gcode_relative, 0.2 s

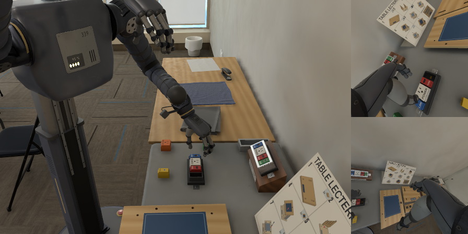R 370 47 1311, 0 0 -100, 100 0 0, 96, tips 15 -12 123, 21 106 124, 4 106 125, -13 107 122, -28 104 102. L 373 263 852, 0 2 -100, -100 -2 0, 56, tips 15 -11 124, 24 -82 126, 7 -82 126, -10 -40 66, -22 -39 60. Base. Camera 869 -493 1517, -54 68 -50, 79 61 -2

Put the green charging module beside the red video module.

T1 G91 G1 X0.1 Y0.3 Z-0.1
T2 G91 G1 X-6.3 Y18.3 Z0.0 A-0.1 B0.1 C-15.7 S56.0
